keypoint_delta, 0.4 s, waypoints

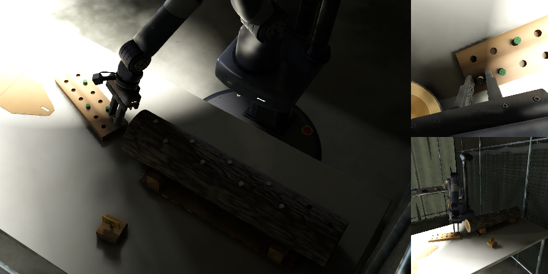R -195 1475 1107, -29 94 -19, -54 0 84, 24. Base. Camera 1519, 4 82 58, 100 -5 0

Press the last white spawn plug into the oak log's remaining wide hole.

R500502500487500521513499480 B500500500
